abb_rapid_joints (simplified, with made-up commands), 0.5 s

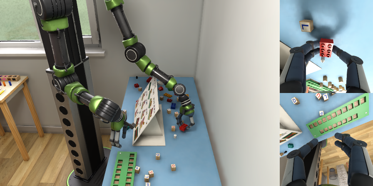R joints 23 -13 111 39 -111 77, 359 -267 956, 0 0 -100, 0 -100 0, 43, tips 0 -31 145, 12 30 147, -12 30 147. L joints -3 16 47 34 -29 142, 564 146 782, -4 -13 -99, 95 -32 0, 25, tips 0 21 143, 12 -21 146, -12 -21 146. Torso joints 802. Base. Camera 783 -926 1693, -37 77 -53, 91 41 -3
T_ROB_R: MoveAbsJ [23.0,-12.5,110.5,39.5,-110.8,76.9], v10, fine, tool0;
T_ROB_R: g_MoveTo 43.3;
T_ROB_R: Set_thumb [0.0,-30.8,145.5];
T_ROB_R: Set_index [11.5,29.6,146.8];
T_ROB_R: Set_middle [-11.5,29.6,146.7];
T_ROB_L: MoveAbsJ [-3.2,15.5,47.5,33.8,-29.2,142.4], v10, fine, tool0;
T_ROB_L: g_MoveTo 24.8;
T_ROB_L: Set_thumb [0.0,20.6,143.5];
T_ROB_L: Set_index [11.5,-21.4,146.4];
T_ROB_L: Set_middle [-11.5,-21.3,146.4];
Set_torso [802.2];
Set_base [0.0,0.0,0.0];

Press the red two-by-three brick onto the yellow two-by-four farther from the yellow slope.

T_ROB_R: MoveAbsJ [23.0,-12.5,110.4,39.5,-110.8,77.0], v10, fine, tool0;
T_ROB_R: g_MoveTo 44.3;
T_ROB_R: Set_thumb [0.0,-31.1,145.5];
T_ROB_R: Set_index [11.5,30.5,147.0];
T_ROB_R: Set_middle [-11.5,30.5,147.0];
T_ROB_L: MoveAbsJ [9.3,1.1,76.9,25.9,-44.8,147.5], v300, fine, tool0;
T_ROB_L: g_MoveTo 10.2;
T_ROB_L: Set_thumb [0.0,-9.2,128.6];
T_ROB_L: Set_index [11.5,4.7,135.4];
T_ROB_L: Set_middle [-11.5,4.8,135.4];
